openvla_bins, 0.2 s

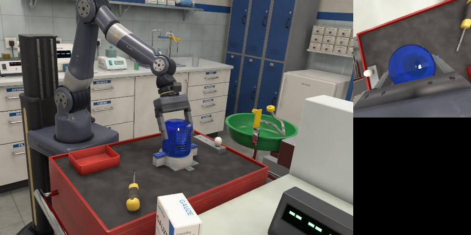R 5 51 987, 22 98 -5, -79 15 -60, 96. Camera 1358, 7 -94 -33

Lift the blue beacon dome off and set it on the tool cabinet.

128 127 127 128 128 128 213
